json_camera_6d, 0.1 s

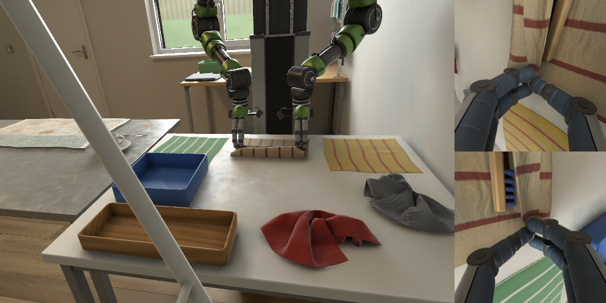R 43 -27 1044, -6 97 -23, -23 -24 -94, 0, tips 0 -6 145, 12 5 146, -12 4 146. L 256 -18 985, -6 97 -23, 23 24 94, 0, tips 0 7 144, 12 -3 146, -12 -3 146. Base. Camera 451, -7 -90 -42
{"right": {"position": [0.043, -0.027, 1.044], "rotation": [0.972, 0.005, -0.235, -0.227, -0.238, -0.944], "gripper": 0.000, "thumb": [0.000, -0.006, 0.145], "index": [0.012, 0.005, 0.146], "middle": [-0.012, 0.004, 0.146]}, "left": {"position": [0.256, -0.018, 0.985], "rotation": [-0.972, -0.002, 0.237, 0.229, 0.241, 0.943], "gripper": 0.000, "thumb": [0.000, 0.007, 0.144], "index": [0.012, -0.003, 0.146], "middle": [-0.012, -0.003, 0.146]}, "base": [0.000, 0.000, 0.000]}

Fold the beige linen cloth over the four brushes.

{"right": {"position": [0.044, -0.026, 1.049], "rotation": [0.973, 0.003, -0.230, -0.221, -0.256, -0.941], "gripper": 0.001, "thumb": [0.000, 0.019, 0.130], "index": [0.012, -0.015, 0.136], "middle": [-0.012, -0.014, 0.136]}, "left": {"position": [0.257, -0.016, 0.990], "rotation": [-0.972, -0.002, 0.236, 0.227, 0.255, 0.940], "gripper": 0.000, "thumb": [0.000, -0.016, 0.130], "index": [0.012, 0.015, 0.136], "middle": [-0.012, 0.015, 0.136]}, "base": [0.000, 0.000, 0.000]}
